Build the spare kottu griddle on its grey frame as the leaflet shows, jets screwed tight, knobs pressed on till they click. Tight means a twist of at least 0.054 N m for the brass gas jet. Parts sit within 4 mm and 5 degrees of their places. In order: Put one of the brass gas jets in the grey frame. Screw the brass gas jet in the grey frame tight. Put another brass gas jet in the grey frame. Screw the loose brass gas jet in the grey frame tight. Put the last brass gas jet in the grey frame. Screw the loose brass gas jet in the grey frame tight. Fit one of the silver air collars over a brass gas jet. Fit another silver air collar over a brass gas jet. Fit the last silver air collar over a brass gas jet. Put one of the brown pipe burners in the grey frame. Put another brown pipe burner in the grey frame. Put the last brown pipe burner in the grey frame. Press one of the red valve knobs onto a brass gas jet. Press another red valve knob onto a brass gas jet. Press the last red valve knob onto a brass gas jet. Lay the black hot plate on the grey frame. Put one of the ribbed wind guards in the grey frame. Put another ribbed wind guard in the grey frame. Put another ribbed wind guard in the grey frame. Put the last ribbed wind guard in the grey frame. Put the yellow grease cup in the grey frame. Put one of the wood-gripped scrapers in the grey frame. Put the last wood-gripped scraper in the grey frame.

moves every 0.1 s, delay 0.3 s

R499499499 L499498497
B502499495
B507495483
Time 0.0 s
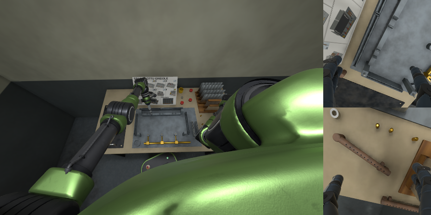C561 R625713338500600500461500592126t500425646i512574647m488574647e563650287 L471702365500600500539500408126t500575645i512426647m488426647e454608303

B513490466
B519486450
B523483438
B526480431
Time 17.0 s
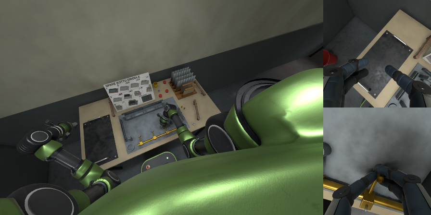C561 R505738336500600500564500577002t500491645i512510646m488509647e544653273 L361660298460590518553506585030t500524646i512477647m488477647e435653231

hold
hold
R499500500501519500500
R499500501501538500500
R498500501500554500500
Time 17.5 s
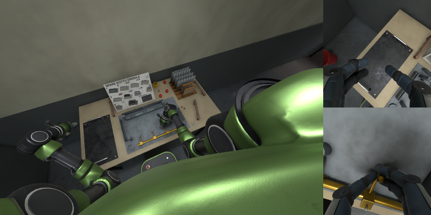C561 R505738336500600500564500577002t500491645i512510647m488510647e544653273 L361660297460590518553507585030t500524646i512477647m488477647e435653231

R499500501500558501500
R499500501500560501500
R500500501501560501500
R500500501501560501500
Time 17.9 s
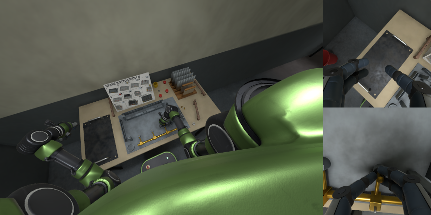C561 R505738337501600500590500544002t500491645i512509647m488511647e547653266 L361660297460590518553507585030t500524646i512477647m488477647e435653231

R500501501501559501500
R501501501501555500500
R501501500501552500500
R500500500501541501500m500499500
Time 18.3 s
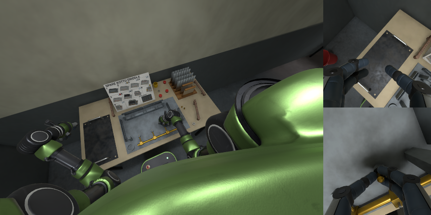C561 R505738337500600500597500475002t500491645i512509647m488511647e551653256 L361660298460590518553507585030t500524646i512477647m488477647e435653231

R499500500501525501500m500501500
Rt500498500i500502500m500502500
Rt500497500i500503500m500503500
Rt500495500i500504500m500504500
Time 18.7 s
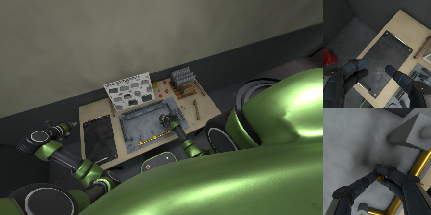C561 R505738338500600500569500427002t500491645i512509647m488511647e554652253 L361660298460590518553507585030t500524646i512477647m488477647e435653231

Rt500493500i500506500m500506500
Rt500494500i500506500m500506500
Ri500506500m500505500
Ri500505500
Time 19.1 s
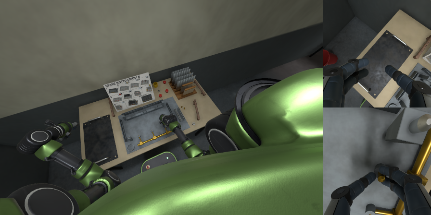C561 R505738338499600500565501424009t500488645i512513647m488514647e554652253 L361660298460590518553507585030t500524646i512477647m488477647e435653231

hold
R502500499500492500500i500501500
R502500498500477500500i500498500m500498500
R502500498500463500500m500497500
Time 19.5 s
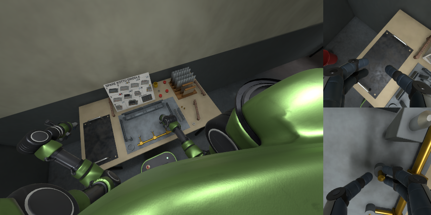C561 R505738338500600500565501424019t500483645i512519647m488519647e554652253 L361660298460590518553506585030t500524646i512477647m488477647e435653231

R501500499500451500500
R500500500501442500500i500499500
R499499501500436499500
R499499501500433496500i500499500
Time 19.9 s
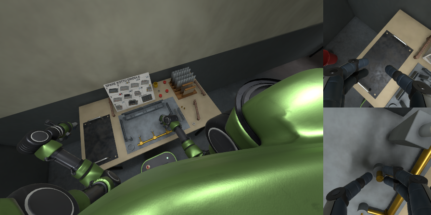C561 R505738337500600500583500444018t500483645i512518646m488518647e552652254 L361660298460590518553506585030t500524646i512477647m488477647e435653231

R498499500502433490500
R498499498506432483500m500498499
R498499497510433481500m500498499
R498499496513433484500
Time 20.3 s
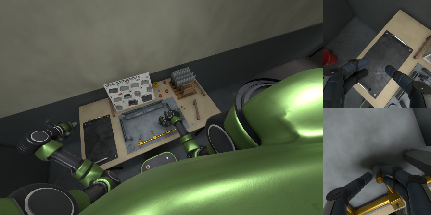C561 R505738338503600502599497515018t500483645i512517646m488518647e548653264 L361660298460590518553507585030t500524646i512477647m488477647e435653231

R499499496511433490500
R501499496506433495500
R503499496502433498500
R504500496500433499500
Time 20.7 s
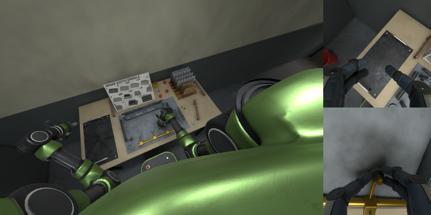C561 R505738337514597522557474578017t500482645i512517646m488517646e547653266 L361660297460590518553507585030t500524646i512477647m488477647e436653230

R504501497500433500500
R504501497500433499500
R505501498500433499500
R506501500500432499500t500499501
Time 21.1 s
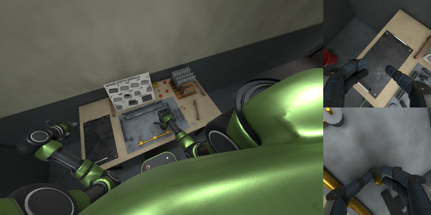C561 R505738337495595530484470594017t500483645i512517646m488516646e548653266 L361660298460590518553506585030t500524646i512477647m488477647e435653231

R505501501500432498500
R505501502499432495500
R503501503500433489500
R501501503501433482500
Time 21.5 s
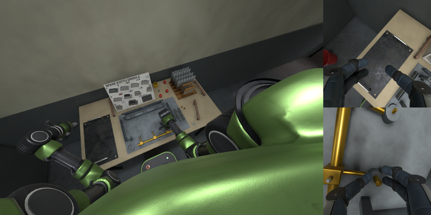C561 R506738336475596516421470554017t500483645i512517646m488516646e548653266 L361660298460590518553506585030t500524646i512477647m488477647e435653231

R500501502505433479500
R500500501508433481500t500500501
R501499500507446487500t500505500i500496500m500496500
R501499499505468493500t500506499
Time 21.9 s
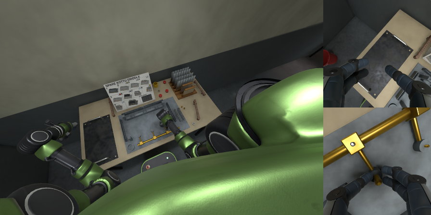C561 R507738336484599498403484481017t500483646i512517646m488516646e547653267 L361660298460590518553507585030t500524646i512477647m488477647e435653231

Rt500506499i500495500m500496500
Rt500501499i500498500m500499500
Rt500505498i500498499m500498499
Rt500511495i500494497m500494497
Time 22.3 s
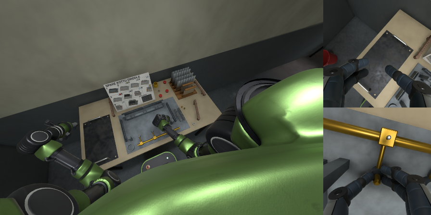C561 R507738336500600500428500431011t500486646i512514646m488514646e550653264 L361660298460590518553506585030t500524646i512477647m488477647e435653231

Rt500516492i500490495m500489495
Rt500516492i500491496
R499499499498514503500t500515493m500490496
R499499498495535508500t500514494
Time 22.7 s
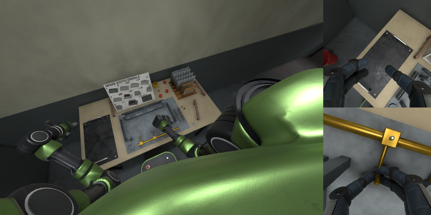C561 R507738336500600501428501430004t500488645i512509645m488511645e550653264 L361660298460590518553507585030t500524646i512477647m488477647e435653231

R498499498493554514500t500513494
R498499497493564520500
R498499497496567521500
R497500497499568518500t500512495m500489495
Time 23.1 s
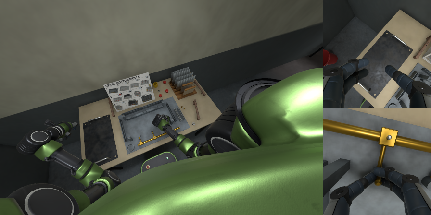C561 R507738336495600498415495448000t500490644i512502642m488511645e547653266 L361660297460590518553507585030t500524646i512477647m488477647e435653231

R495500498501568511500
R494499499501568506500m500487494
R493499500501568502500t500510496
R493499501500568501500
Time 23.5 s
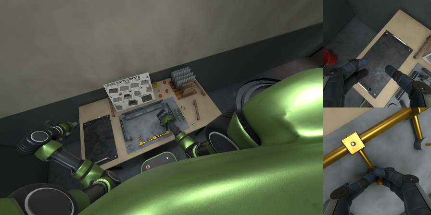C561 R506738335474596507406473521000t500492643i512502642m488512646e547653265 L361660297460590518553507585030t500524646i512477647m488477647e435653231

R494499503500569501500
R494499504500569502500
R495499505500568502500
R496499505500568501500
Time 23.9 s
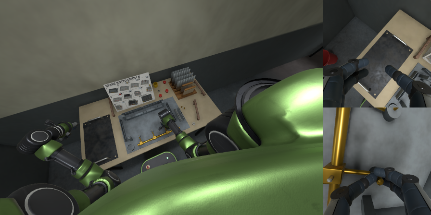C561 R505738336486596526450471581000t500492643i512502642m488512646e547653266 L361660298460590518553507585030t500524646i512477647m488477647e435653231

R498499506498568502500t500509497m500485493
R499499507494569505500
R502498507490568510500
R504499507487568517500
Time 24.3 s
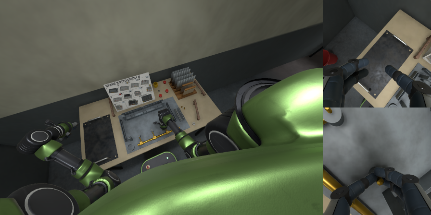C561 R505738337508596528523471593000t500492643i512502642m488513646e547654267 L361660298460590518553506585030t500524646i512477647m488477647e435653231

R505499505489568519500
R506499503494568517500
R506499501498568511500
R505499500501568506500t500511495i500499500m500485493
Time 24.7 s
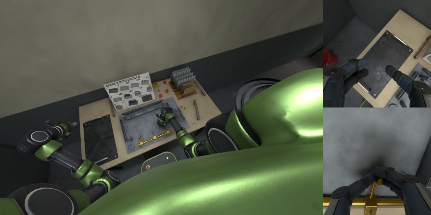C561 R505738338511599507586487550000t500492643i512502642m488512646e547653267 L361660298460590518553506585030t500524646i512477647m488477647e436653231

R504499499501564502500
R504499498501558501500
R503499497501551500500t500510496i500499500m500488495
R502499498501536501500t500504498m500495498
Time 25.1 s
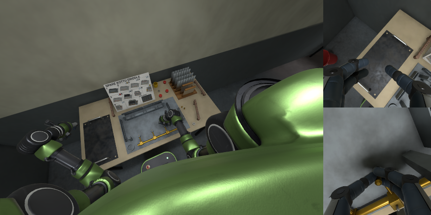C561 R506738339501600500596499473000t500491644i512502642m488511645e551653256 L361660297460590518553506585030t500524646i512477647m488477647e435653231

R501499498t500499500i500501500m500501500
R501499498501507501500t500498500i500502500m500502500
Rt500498500i500504500m500502500
hold
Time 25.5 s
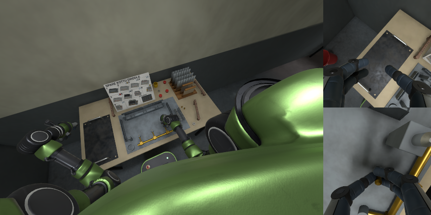C561 R507738338500600500568500426000t500490644i512502642m488512646e554652252 L361660298460590518553507585030t500524646i512477647m488477647e435653231

hold
Rt500500499m500499500
hold
hold
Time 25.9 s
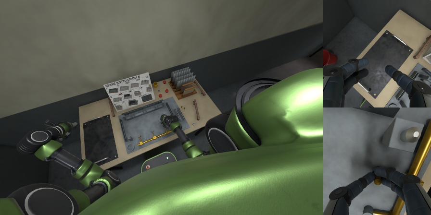C561 R507738338499600500565501424005t500487645i512505642m488514646e554652252 L361660298460590518553507585030t500524646i512477647m488477647e435653231

hold
R500499500500484499500
R500499500500469499500
R499499501500454499500
R498499501500445500500
R497499501499438500500t500501500
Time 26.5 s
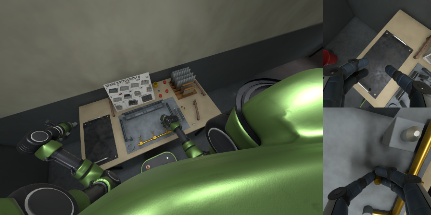C561 R507738338500600500571500430005t500487644i512506642m488513646e553652253 L361660298460590518553507585030t500524646i512477647m488477647e435653231

R496499500499434497500
R495499500500433493500
R495499498504432486500t500501500
R496500496508432482500
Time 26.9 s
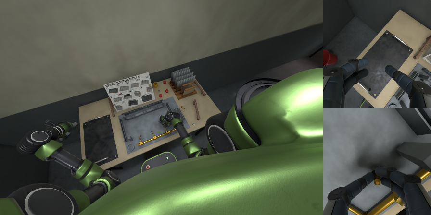C561 R507738338502600500599498487006t500487644i512506642m488513646e549653260 L361660298460590518553507585030t500524646i512477647m488477647e435653231

R497500495512433483500
R499500494512433488500
R501500495508433494500
R503500495504433497500m500498499
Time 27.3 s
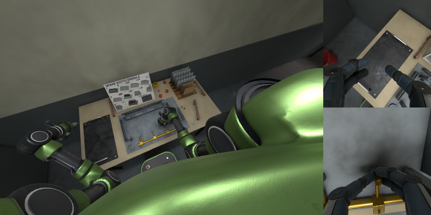C561 R505738338514598512577482561006t500486645i512506642m488514646e547653267 L361660297460590518553507585030t500524646i512477647m488477647e435653230

R504500497501433499500t500503499m500497499
R505500498500433499500
R505500499500433499500t500504499m500496498
R505501500500433499500
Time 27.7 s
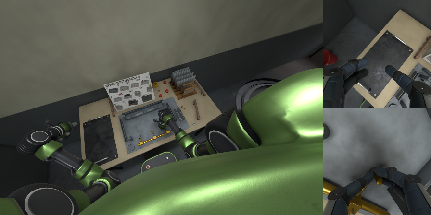C561 R505738337503595530510470595008t500485645i512506642m488514646e548653266 L361660298460590518553506585030t500524646i512477647m488477647e436653231

R505501500500433500500t500505498
R505501501500433499500t500506498
R505500503500432497500t500507498
R503500504500432492500m500496499
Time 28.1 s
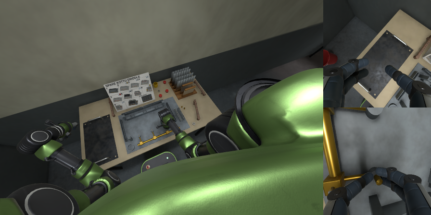C561 R505738336482596522440471574008t500485645i512506642m488514645e548653266 L361660298460590518553506585030t500524646i512477647m488477647e435653231

R501500504501432485500t500507498
R500500503503432480500
R499499502507432480500t500507498m500495499
R499499502508439485500t500500501i500504505m500501501
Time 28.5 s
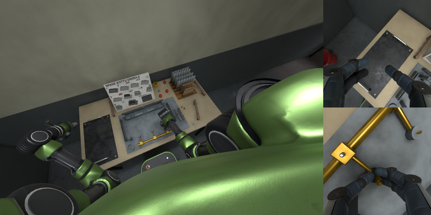C561 R507738335476597502403476509007t500486645i512506642m488514645e547653267 L361660298460590518553507585030t500524646i512477647m488477647e435653231

R500499500506459491500t500502499i500506503m500500501
R500499500t500505498i500503502m500498499
R500499500502494500500i500500499
R499500501500505502500t500507497i500497499m500495498
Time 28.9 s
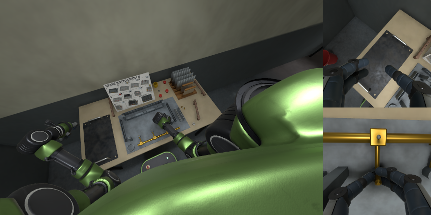C561 R507738336499600498421498438006t500487645i512508645m488513646e549653264 L361660297460590518553507585030t500524646i512477647m488477647e436653230

R499500500498526506500t500506498m500496499
R499499499495547511500
R499499499494561518500t500507497i500497499m500494498
R499500498495566521500t500509497i500497499m500493498
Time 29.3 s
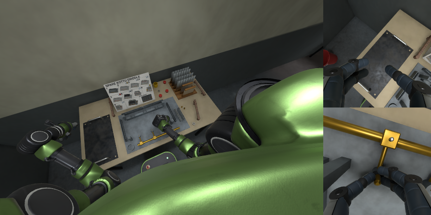C561 R507738336499600499422498437004t500489644i512508644m488512646e549653265 L361660298460590518553507585030t500524646i512477647m488477647e435653231

R499500498498568519500t500510496i500496499m500493497
R497500498501568513500i500497499m500492497
R496500499502568507500t500510496i500497499m500490496
R494500500501568503500t500510496i500497499m500488495
